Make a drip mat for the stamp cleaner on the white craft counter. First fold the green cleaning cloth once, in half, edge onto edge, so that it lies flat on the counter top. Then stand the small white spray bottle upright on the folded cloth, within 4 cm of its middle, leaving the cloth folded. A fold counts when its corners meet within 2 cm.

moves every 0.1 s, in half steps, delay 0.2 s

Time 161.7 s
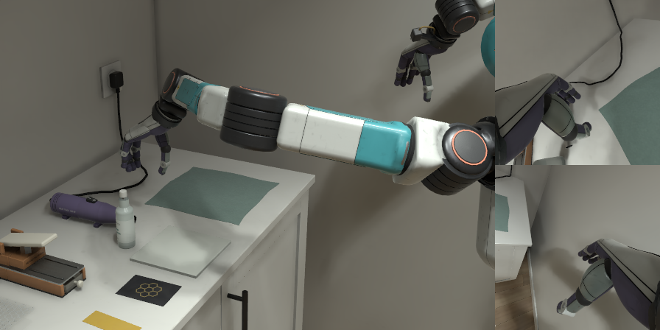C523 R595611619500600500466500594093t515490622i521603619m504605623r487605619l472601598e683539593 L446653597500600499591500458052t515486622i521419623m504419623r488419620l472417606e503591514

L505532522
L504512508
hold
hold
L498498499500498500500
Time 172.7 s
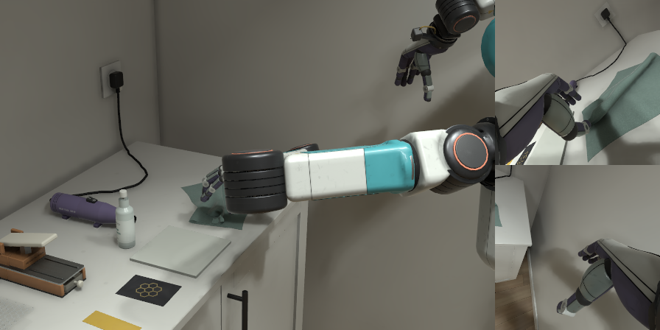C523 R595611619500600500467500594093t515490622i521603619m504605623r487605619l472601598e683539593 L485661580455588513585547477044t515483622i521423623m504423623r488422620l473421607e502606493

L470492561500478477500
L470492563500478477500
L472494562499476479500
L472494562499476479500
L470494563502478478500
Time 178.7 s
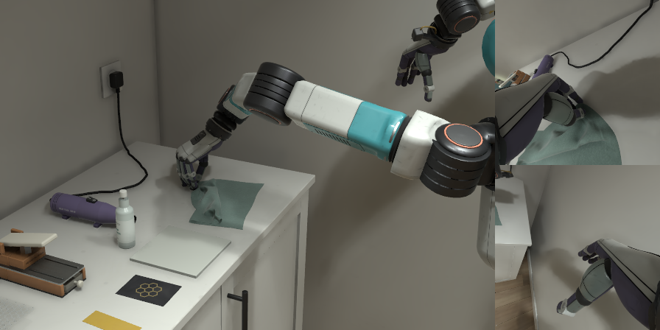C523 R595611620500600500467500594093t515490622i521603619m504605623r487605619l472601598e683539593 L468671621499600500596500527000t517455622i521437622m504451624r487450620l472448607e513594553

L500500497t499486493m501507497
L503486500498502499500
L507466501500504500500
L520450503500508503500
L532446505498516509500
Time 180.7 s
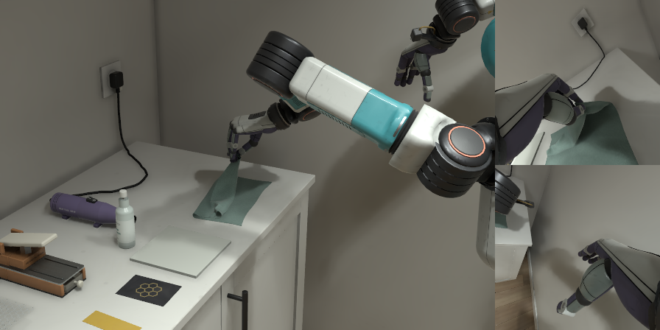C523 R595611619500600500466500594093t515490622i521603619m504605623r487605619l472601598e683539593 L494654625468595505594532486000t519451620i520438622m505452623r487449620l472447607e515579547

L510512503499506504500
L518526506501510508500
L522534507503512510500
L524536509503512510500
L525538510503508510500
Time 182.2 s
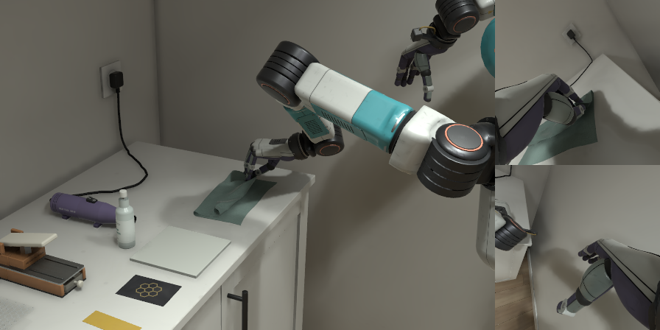C523 R595611619500600500467500594093t515490622i521603619m504605623r487605619l472601598e683539593 L504669629456589512586545477000t519451620i520438622m505452623r487449620l472447607e520587560

R500500500
hold
hold
L498498499
L494482498500502497500
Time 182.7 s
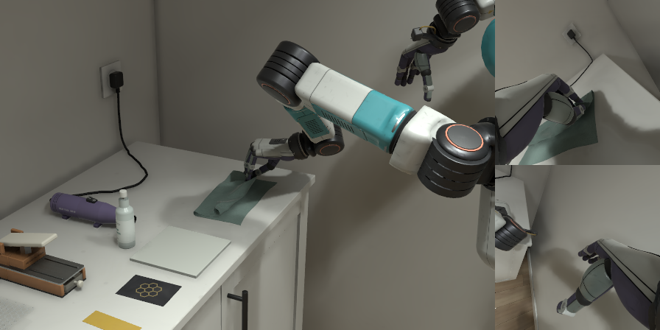C523 R595611620500600500466500594093t515490622i521603619m504605623r487605619l472601598e683540593 L504670629456589511586545477000t519451620i520438622m505452623r487449620l472447607e520587560

L490466497498502493500
L485456496497502490500
L484454495497504490500
L484454495497504490500
L484454495497504490500
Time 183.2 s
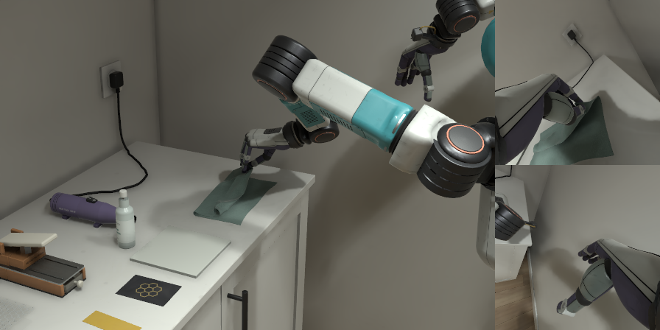C523 R595611620500600500467500594093t515490622i521603619m504605623r487605619l472601598e683539593 L501661629462592511588539475000t519451620i520438622m505452623r487449620l472447607e517581553

L485458496498502493500
L487466497498502493500
L493480499
hold
hold
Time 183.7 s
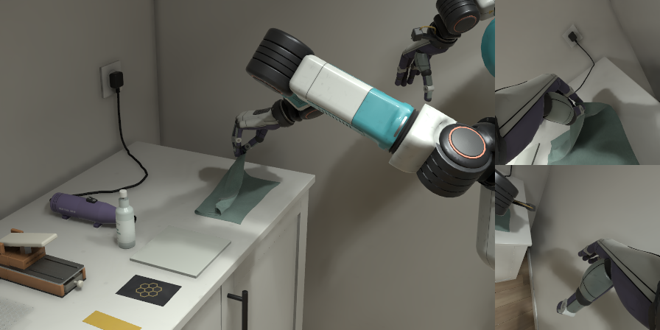C523 R595611619500600500467500594093t515490622i521603619m504605623r487605619l472601598e683539593 L498652628469595510590532472000t519451620i520438622m505452623r487449620l472447607e515577545

hold
L516510500502502504500
L530524501502504507500
R500500500 L534530502502504507500
L533530503502502507500
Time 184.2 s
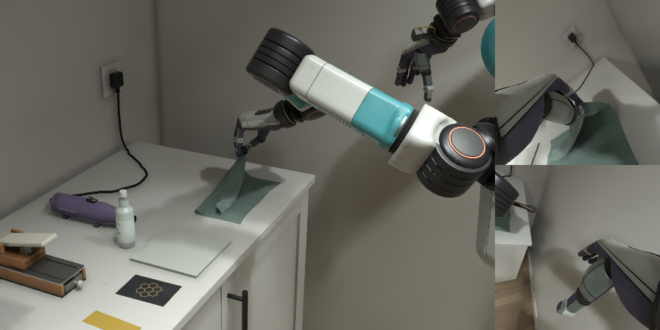C523 R595611619500600500467500594093t515490622i521603619m504605623r487605619l472601598e683539593 L501654628467594511589535471000t519451620i520438622m505452623r487449620l472447607e515578547

L533532503502502507500
L533534500502502507500
L530534501502502507500
L528536499502500507500e506530528
L526534500502500507500e500542523
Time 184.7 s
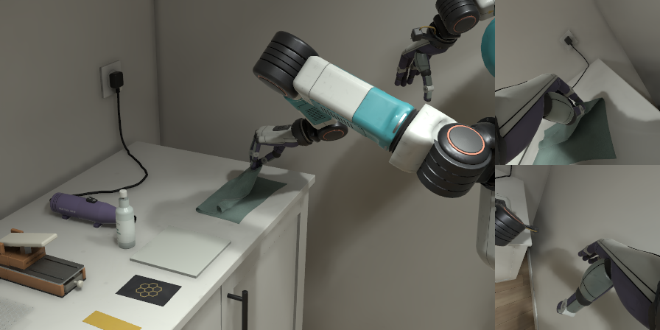C523 R595611620500600500467500594093t515490622i521603619m504605623r487605619l472601598e683539593 L510663629461591514586542470000t519451620i520438622m505452623r487449620l472447607e519582556

L521530499503500505500e502532520
L512516497e506516515
Le502504504
L502500501
hold
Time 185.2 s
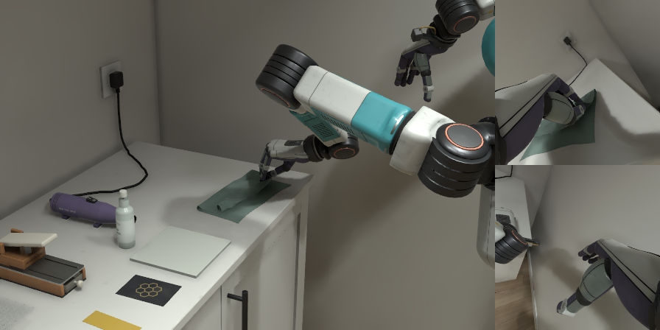C523 R595611619500600500466500594093t515490622i521603619m504605623r487605619l472601598e683539593 L514670629457589515584545471000t519451620i520438622m505452623r487449620l472447607e519588560

hold
hold
L498500499499500502500
L498500496
L498500496
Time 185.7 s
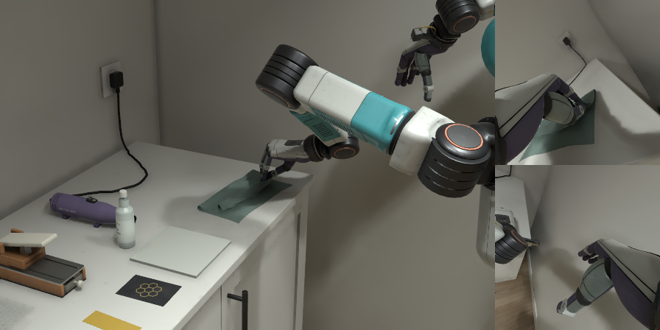C523 R595611620500600500467500594093t515490622i521603619m504605623r487605619l472601598e683539594 L514670629457589515584546470000t519451620i520438622m505452623r487449620l472447607e520588560

hold
hold
hold
L494478498498504496500
L485458496498508493500
L481448495497510490500
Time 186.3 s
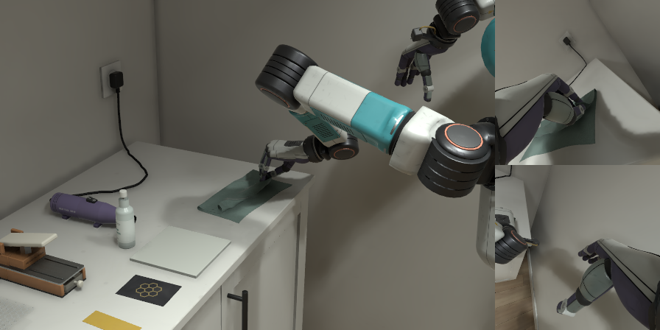C523 R595611620500600500467500594093t515490622i521603619m504605623r487605619l472601598e683539594 L514670629457589515584545470000t519451620i520438622m505452623r487449620l472447607e519587559

L481448495496512489500
L480446497496512492500
L481448495496512492500
R500498497 L485452493496510492500
L485460496498508493500
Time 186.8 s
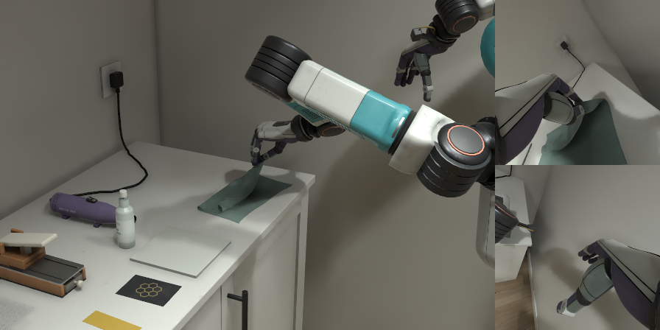C523 R595611620500600499467501594093t515490622i521603619m504605623r487605619l472601598e683539593 L508656628467593516584537460000t519451620i520438622m505452623r487449620l472447607e513579544

R499500502 L488478499
hold
R501498498
hold
hold
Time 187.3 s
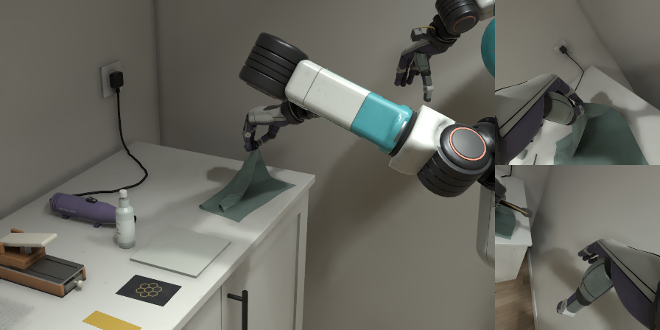C523 R595611619500600500466500594093t515490622i521603619m504605623r487605619l472601598e683540593 L506649627471594516583533455000t519451620i520438622m505452623r487449620l472447607e512577538

hold
L503500500
L504500501
hold
hold
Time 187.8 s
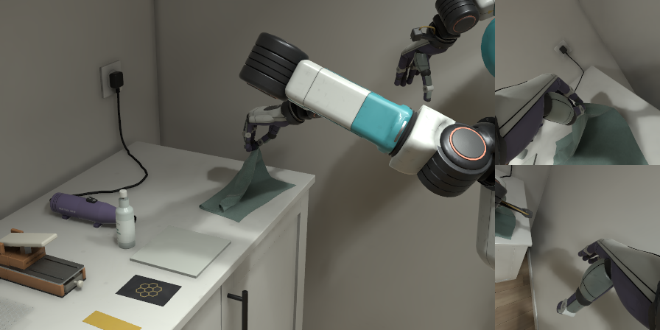C523 R595611619500600500466500594093t515490622i521603619m504605623r487605619l472601598e683539594 L506649627471594516583533455000t519451620i520438622m505452623r487449620l472447607e512577539

hold
L512514501502504501500
L525528504502506504500
L529536505502506507500
L530536504505506507500
L530538501505506507500
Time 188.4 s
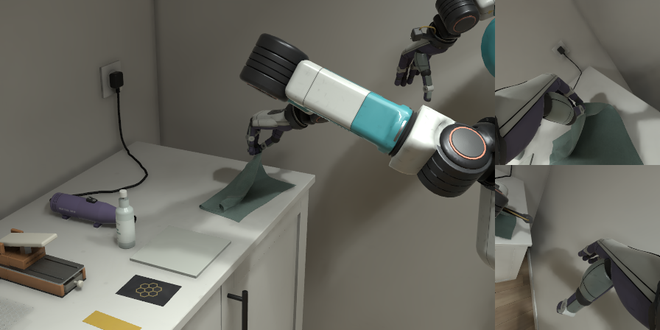C523 R595611619500600500467500594093t515490622i521603619m504605623r487605619l472601598e683539593 L510653628470594518581535453000t519451620i520438622m505452623r487449620l472447607e513579543

L529538502505504507500
L527540501505502507500
L526540500502502507500
L523538500502500507500
L520532500503500505500
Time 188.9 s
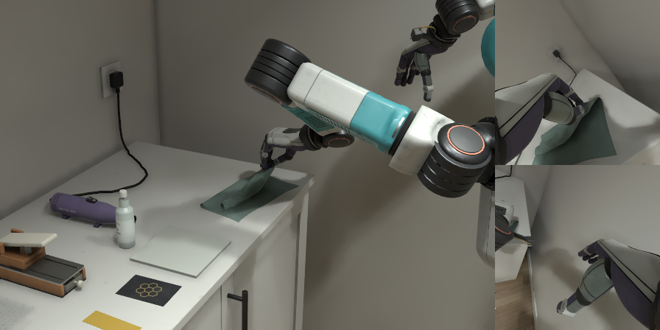C523 R595611620500600500467500594093t515490622i521603619m504605623r487605619l472601598e683539593 L517664629464591523577542452000t519451620i520438622m505452623r487449620l472447607e515585552

L511518499
hold
L500498497
hold
hold
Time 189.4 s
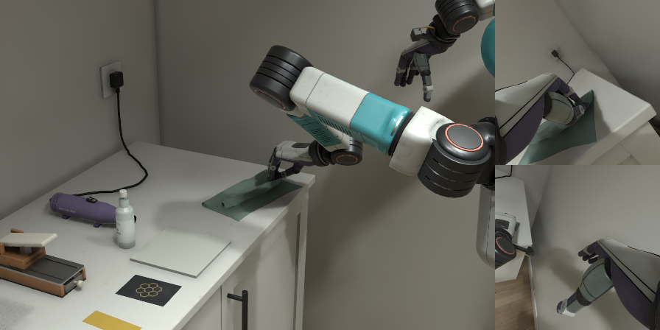C523 R595611619500600500466500594093t515490622i521603619m504605623r487605619l472601598e683539593 L520670628462589524575545452000t519451620i520438622m505452623r487449620l472447607e516587555

L502498501
hold
Lt498490495i500506499m500504498r500499500l500499500
L501498498t497500498i500503499m499497499r500494500l500495501
L500496497t496512501i500501500m499488500r500489500l500491501
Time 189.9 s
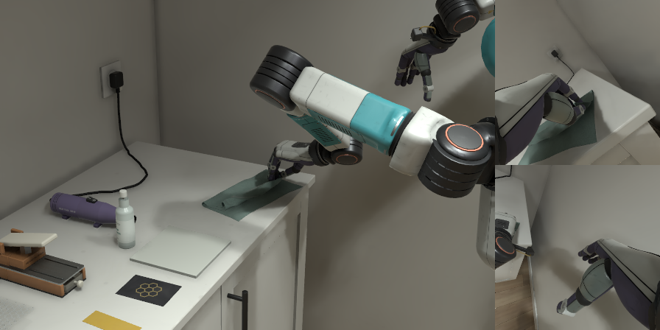C523 R595611620500600500467500594093t515490622i521603619m504605623r487605619l472601598e683540594 L521670629462589524575545452000t519451620i520438622m505452623r487449620l472447607e517587556

L500494497t496516502i501500500m499487501r500491500
L500490497t496518502m500486500r500493500l501495500
L502486497t498510501i500499500
L502476497t499503500m500497499l500496500
L501462496l500497500
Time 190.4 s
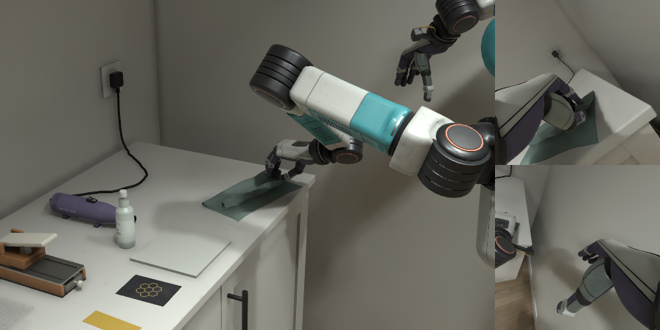C523 R595611620500600500467500594093t515490622i521603619m504605623r487605619l472601598e683539594 L521668628462589524575545452014t515467622i521438622m504438623r487438620l472439608e516586555

L490460490497502495500t500499500m500501500
L472466483490506487500t501494499i500499500m501500500r500502500l500502500
L458478479486508482500t501489497i500502500m500501500r500503500
L450490479485508478500t500500501i500500501r500499500l500499500
L446496478483510476500t500499500i500499500
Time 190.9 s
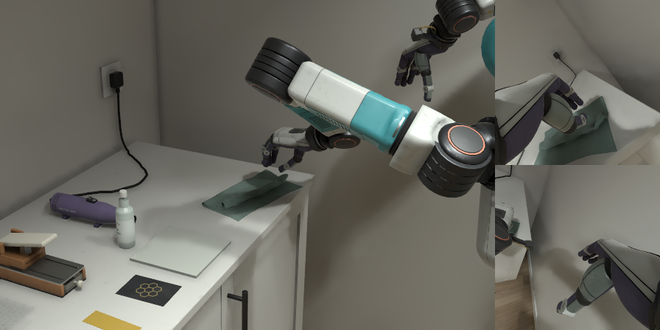C523 R595611619500600500466500594093t515490622i521603619m504605623r487605619l472601598e683539594 L517660626468593521576538448014t515466621i521437622m504437622r487438620l472437608e512581542

R501498498 L445494477483510476500t500506502i500499500
L446496478482508478500
L448500479483508479500
L455500483486508482500
L467498487490506487500
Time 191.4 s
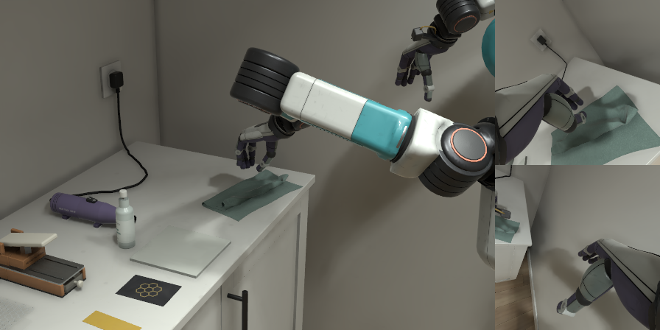C523 R595611620500600500467500594093t515490622i521603619m504605623r487605619l472601598e683540593 L503659619491599506577511437014t515466622i521437623m504437622r487437620l472435608e506582525

L481496492495502493500
L492498497497500498500
L501500498
L503500500
hold
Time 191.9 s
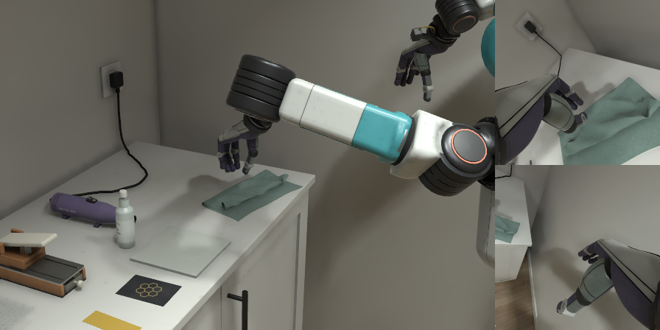C523 R595611620500600500466500594093t515490622i521603619m504605623r487605619l472601598e683540594 L497659617500600500575500434014t515467622i521437623m504437622r487437620l472435608e506582523

L500502500500496500500
L500508503502490501500
L501516506502482501500
L502522507500474500500
L501524508500472500500
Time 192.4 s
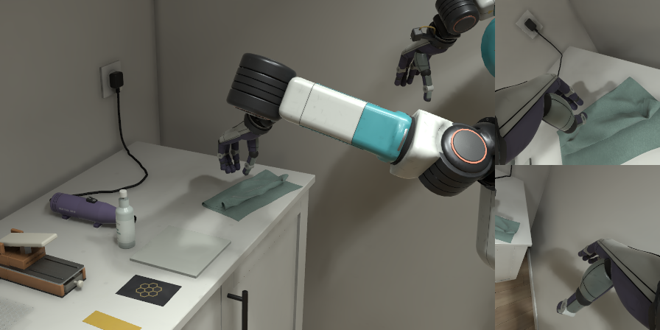C523 R595611619500600500467500594093t515490622i521603619m504605623r487605619l472601598e683540594 L497661617500600500579501438014t515467622i521437623m504437622r487437620l472435608e506582526

L501524508500472500500
L502524507500474500500
L503524505500480500500
L500522503500488500500
L500522500
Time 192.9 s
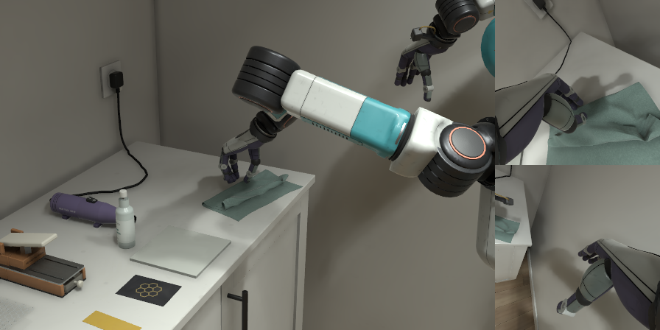C523 R595611620500600500467500594093t515490622i521603619m504605623r487605619l472601598e683540594 L498668619500600500592500460014t515467622i521437623m504437622r487437620l472435608e509583537

L507518495500496500500
L516508487500490500500
L526504480500484500500
L534502473500478500500t499503501
L539504470500478500500t499504501m500500501
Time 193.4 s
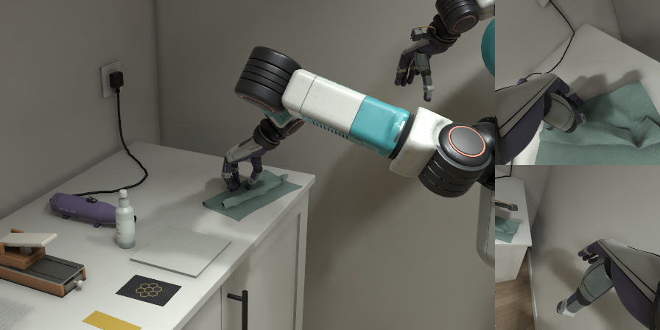C523 R595611620500600500467500594093t515490622i521603619m504605623r487605619l472601598e683540594 L500671618500600500595500468012t516465621i521437623m504438622r487437620l472435608e510583539

L540504468498478499500t499505501
L542502467498480499500
L539504470498486499500t499505501
L537504476498492499500m500499500
L534504476
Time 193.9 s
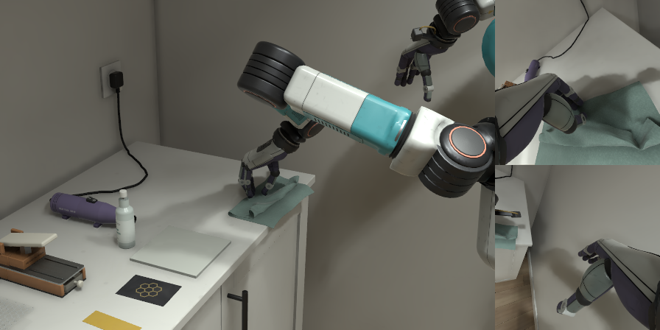C523 R595611619500600500466500594093t515490622i521603619m504605623r487605619l472601598e683540594 L510671610500600501599500488015t515467622i521437623m504438623r487437620l472435608e511581540

L531504476
L529504477
L522504482
L509504489500498500500
hold
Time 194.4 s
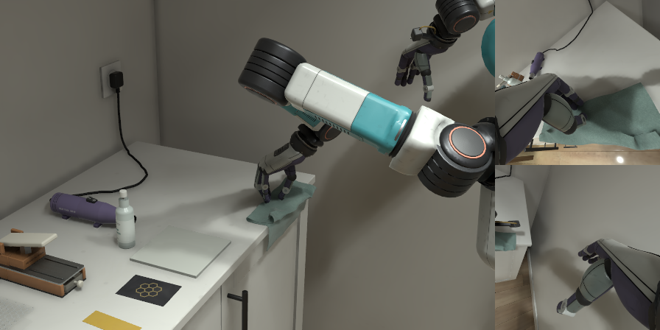C523 R595611620500600500467500594093t515490622i521603619m504605623r487605619l472601598e683540594 L518671605500600500600500490015t515468622i521437623m504438623r487437620l472435608e511580540

hold
hold
Lt499502501
hold
hold
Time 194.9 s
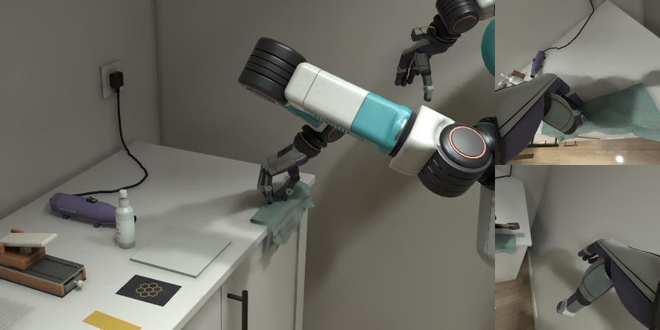C523 R595611620500600500467500594093t515490622i521603619m504605623r487605619l472601598e683540594 L519671604500600501600500491016t515468622i521437623m504438623r487437620l472435608e511580540

Lm500499501
hold
hold
hold
Lt499501501
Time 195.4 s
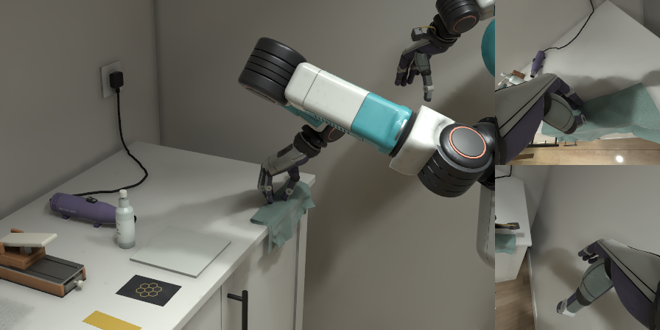C523 R595611620500600500467500594093t515490622i521603619m504605623r487605619l472601598e683540594 L519671604500600501600500491015t515468622i521437623m504438623r487437620l472435608e511580540

hold
Lm500498500
hold
hold
hold
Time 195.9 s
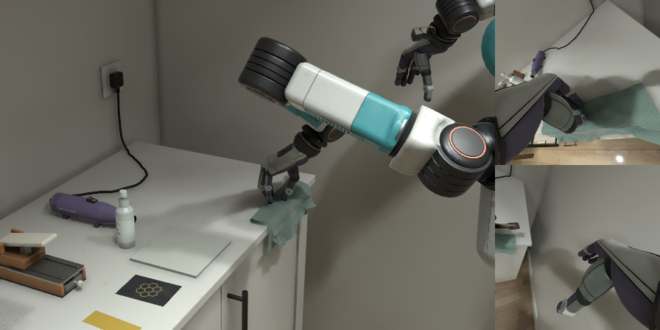C523 R595611620500600500467500594093t515490622i521603619m504605623r487605619l472601598e683540594 L519671604500600501600500491015t515468622i521437623m504437623r487437620l472435608e511580540

L500504497t500502501m500501500
hold
Lt500503501
hold
hold
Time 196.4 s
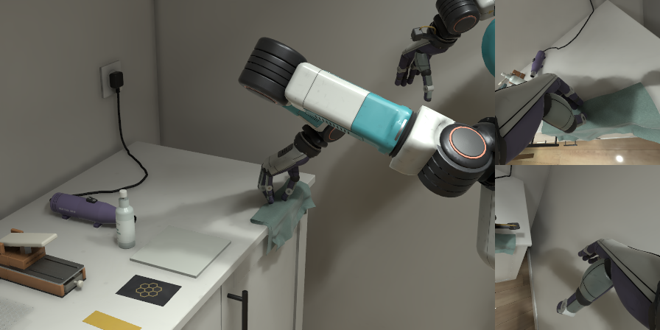C523 R595611620500600500467500594093t515490622i521603619m504605623r487605619l472601598e683540594 L519671604500600501600500491015t515467622i521437623m504437623r487437620l472435608e511580540

Lt499503500
R501500498
hold
hold
hold
L486504504
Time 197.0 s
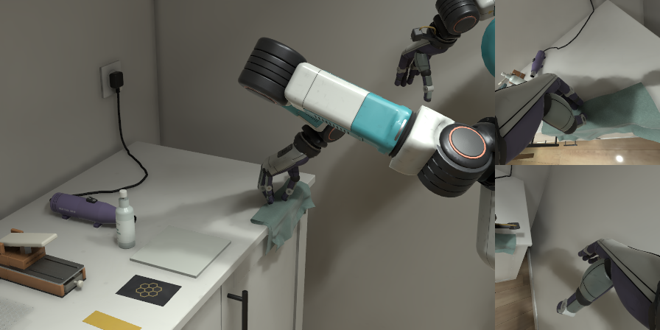C523 R595611619500600500466500594093t515490622i521603619m504605623r487605619l472601598e683540594 L519671604500600501600500491015t515468622i521437623m504438623r487437620l472435608e511580540

L474504510
L467504512
L466504514t501499500
L466504514
L466504514t501498500
